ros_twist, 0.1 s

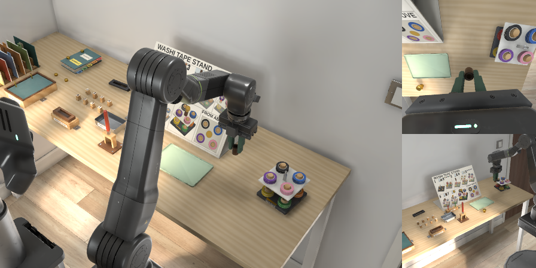R 568 5 169, 0 1 -100, 8 -100 -1, 21. Base. Camera -324 -536 1126, 60 46 -66, 61 -79 1

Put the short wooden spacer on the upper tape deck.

twist: {linear: {x: 0.095, y: -0.248, z: 0.047}, angular: {x: -0.09, y: 0.03, z: -0.23}}
gripper: {position: 0.015}
cmd_vel: {linear: {x: 0.000, y: 0.000}, angular: {z: 0.00}}
